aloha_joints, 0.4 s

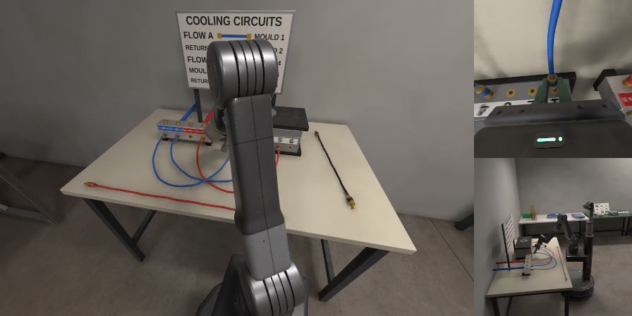R joints -38 34 92 -30 30 54, 584 267 59, 49 7 -87, -13 99 0, 18. Torso joints 320. Base. Camera -88 28 571, 73 24 -64, 32 -95 0
[-0.664, 0.601, 1.610, -0.521, 0.529, 0.934, 0.16, 0.320, 0.000, 0.000, 0.000]

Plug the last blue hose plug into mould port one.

[-0.650, 0.629, 1.554, -0.486, 0.551, 0.885, 0.00, 0.320, 0.000, 0.000, 0.000]
